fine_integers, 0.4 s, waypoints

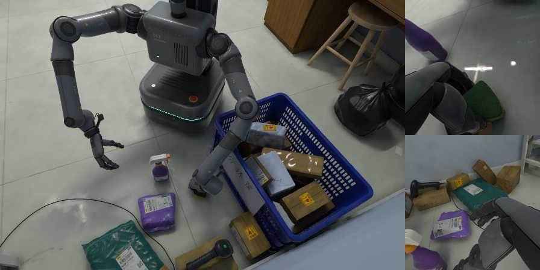R 584 -65 224, -24 68 -70, 96 27 -6, 84, tips 17 -4 124, 28 97 125, 6 97 125, -17 98 121. L 491 317 21, -10 18 -98, 13 98 16, 37, tips 17 -16 124, 26 -71 125, 6 -69 125, -14 -66 122. Camera 930 438 1186, -53 -17 -83, -38 93 5
58394,-6490,22392,-14774,-19063,-5523,8416,1670,-373,12367,2813,9669,12515,560,9718,12496,-1714,9758,12074,49112,31657,2081,-1896,-30123,-2619,3738,1748,-1601,12423,2567,-7060,12483,560,-6918,12472,-1425,-6587,12156

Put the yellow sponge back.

58403,-6451,22366,-14731,-19100,-5554,8419,1683,-364,12371,2863,9683,12513,560,9759,12491,-1706,9771,12077,50242,35669,1925,-1861,-30101,-2662,2353,1650,-2410,12324,2557,-6654,12476,560,-6653,12330,-1445,-6308,12079
